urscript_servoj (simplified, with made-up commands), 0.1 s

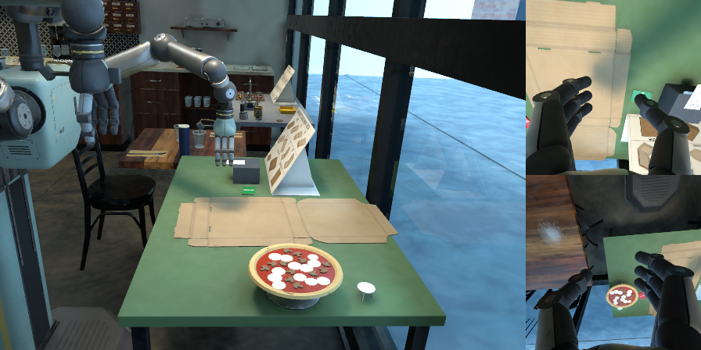R joints 8 146 6 106 -84 58 19, 367 -437 1219, 1 1 -100, 0 100 1, 63, tips 0 -41 145, 23 40 147, 0 40 147, -23 40 147. L joints 117 16 -119 78 -75 29 61, 611 124 980, 0 1 -100, -3 100 1, 64, tips 0 42 145, 23 -40 147, 0 -40 147, -23 -40 147. Torso joints 676. Base. Camera 656 -1282 1459, 6 93 -36, 100 -5 4
right: servoj([0.1355, 2.5503, 0.1015, 1.8543, -1.4605, 1.0112, 0.3321])
right: rq_move(127)
right: set_thumb([0.000, -0.041, 0.145])
right: set_index([0.023, 0.040, 0.147])
right: set_middle([0.000, 0.040, 0.147])
right: set_ring([-0.023, 0.040, 0.147])
left: servoj([2.0426, 0.2765, -2.0849, 1.3650, -1.3016, 0.5139, 1.0711])
left: rq_move(126)
left: set_thumb([0.000, 0.042, 0.145])
left: set_index([0.023, -0.040, 0.147])
left: set_middle([0.000, -0.040, 0.147])
left: set_ring([-0.023, -0.040, 0.147])
set_torso([0.676])
set_base([0.000, 0.000, 0.0000])

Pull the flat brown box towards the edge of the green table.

right: servoj([0.1586, 2.5197, 0.0812, 1.8529, -1.4620, 1.0196, 0.3268])
right: rq_move(126)
left: rq_move(125)
left: set_index([0.023, -0.041, 0.147])
left: set_middle([0.000, -0.041, 0.147])
left: set_ring([-0.023, -0.041, 0.147])
set_base([0.000, 0.000, 0.0002])
